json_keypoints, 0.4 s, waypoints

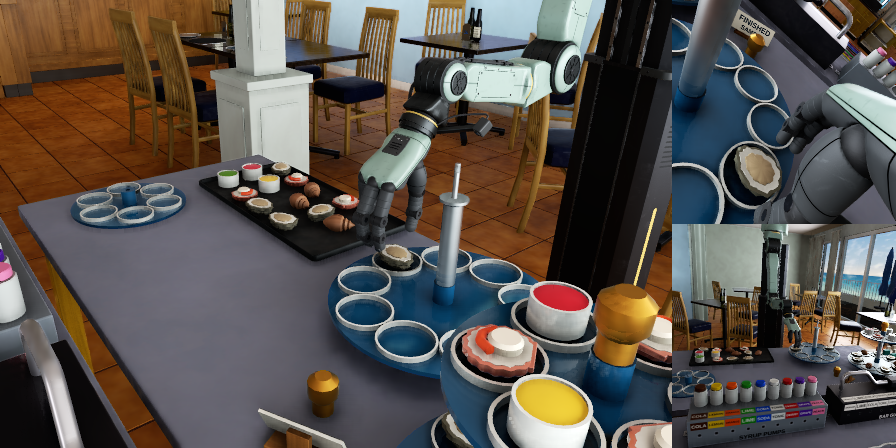R 558 243 103, 0 0 -100, 89 46 1, 72, tips 19 10 149, 31 101 150, 8 101 150, -13 49 74. Base. Camera 903 1034 517, -27 -86 -43, -96 29 1
{"arm": {"points": [557.7, 242.9, 222.9, 517.2, 222.1, 102.7, 599.3, 264.5, 103.1], "thumb": [19.1, 9.8, 148.8], "index": [30.8, 101.2, 150.1], "middle": [8.3, 101.4, 150.1], "ring": [-13.4, 48.8, 74.5]}, "base": [0.0, 0.0, 0.000]}

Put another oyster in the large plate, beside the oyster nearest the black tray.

{"arm": {"points": [583.7, 92.4, 224.7, 541.6, 60.5, 104.8, 625.2, 124.1, 104.6], "thumb": [19.2, 3.5, 148.8], "index": [30.8, 107.7, 150.0], "middle": [8.3, 107.4, 150.2], "ring": [-13.4, 48.1, 78.7]}, "base": [-0.1, 0.0, 0.000]}
